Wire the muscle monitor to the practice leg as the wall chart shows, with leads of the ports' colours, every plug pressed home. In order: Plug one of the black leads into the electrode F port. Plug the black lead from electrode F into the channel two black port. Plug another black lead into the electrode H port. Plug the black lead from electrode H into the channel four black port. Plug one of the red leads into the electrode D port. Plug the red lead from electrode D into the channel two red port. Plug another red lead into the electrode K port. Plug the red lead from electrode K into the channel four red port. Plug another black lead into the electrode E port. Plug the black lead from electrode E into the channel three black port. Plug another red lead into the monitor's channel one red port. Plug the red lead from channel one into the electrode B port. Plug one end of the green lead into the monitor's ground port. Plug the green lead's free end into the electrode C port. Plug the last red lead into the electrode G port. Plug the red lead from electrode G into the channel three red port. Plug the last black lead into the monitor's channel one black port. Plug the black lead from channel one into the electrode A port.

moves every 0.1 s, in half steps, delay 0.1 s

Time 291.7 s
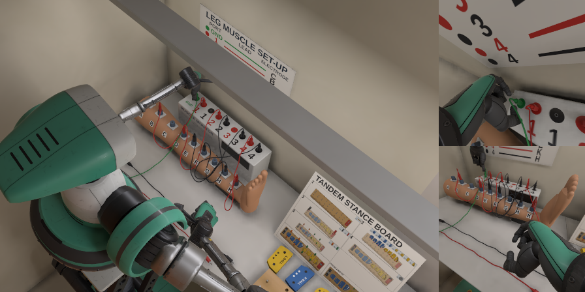C554 R498870444460587530560500580011t517528606i517566608m507543574r490540566l478539559e538793341 L495857570500600500497500400013t517473607i517433608m507456575r490459564l479461559e423819496

L441490428500490500500r500501501
L430504417498488502500e429548465
L426514412498488502500e423544460
L424518414498488502500
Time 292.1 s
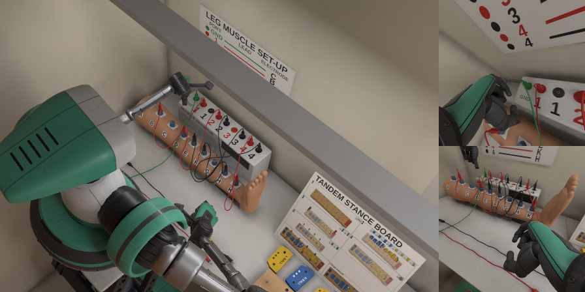C554 R498870444460587530560500580011t517528606i517566608m507543574r490540566l478539559e538793341 L484853556500600501504501400012t517472607i517434608m507456575r490460566l478461560e412827490

L424522414498488502500
L426524412498488502500
L426526412500488502500
L426528414500488502500
